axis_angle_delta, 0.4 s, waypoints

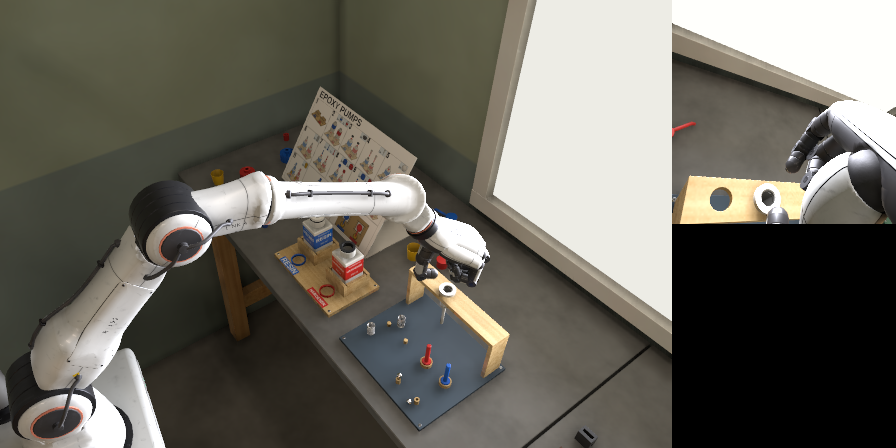R 836 -10 994, -1 1 -100, 94 -34 -1, 27, tips 23 33 155, 24 100 156, 9 62 105, -14 57 94, -30 56 85. Base. Camera 240 -658 1942, 33 65 -68, 89 -46 -1

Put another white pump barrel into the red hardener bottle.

position: 0.4 -0.4 -4.5; rotation: -0.67 -0.63 -0.40 1.6; gripper: 2.7; thumb: 0.0 0.0 0.0; middle: 0.1 0.0 -0.1; ring: 0.0 0.0 0.0; little: 0.0 0.0 -0.1
base: 0.0 0.0 0.0
